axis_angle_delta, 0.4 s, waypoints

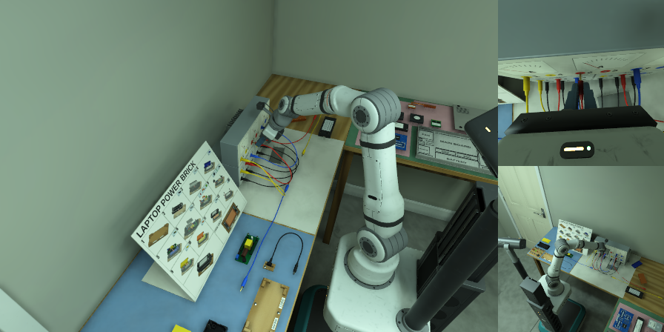R 555 -296 140, 51 -1 -86, -2 -100 1, 9. Base. Camera 225 673 965, 27 -68 -68, -94 -35 -1

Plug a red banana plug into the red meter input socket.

position: 0.4 0.0 -0.1; rotation: 0.62 -0.23 -0.75 0.1; gripper: 0.0
base: 0.0 0.0 0.0
